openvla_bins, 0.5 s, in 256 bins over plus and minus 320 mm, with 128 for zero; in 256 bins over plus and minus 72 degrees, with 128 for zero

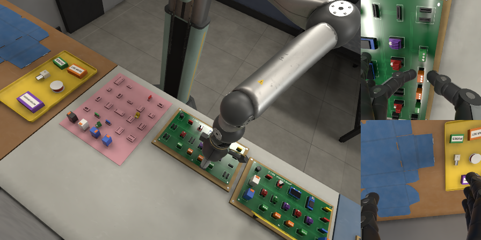R -667 -461 658, -13 53 84, 82 54 -21, 126, tips 0 -75 145, 23 74 147, 0 74 147, -23 74 147. L 94 128 717, -10 47 88, -53 72 -45, 15, tips 0 18 143, 23 -79 145, 0 -14 146, -23 -80 144. Base. Camera 728, 13 -53 -84

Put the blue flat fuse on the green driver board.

128 128 128 128 128 128 255 128 128 128 128 128 128 128 128 128 128 128 128 86 109 131 128 128 128 38 128 128 129 128 122 124 128 128 128 128 123 124 128 128 128
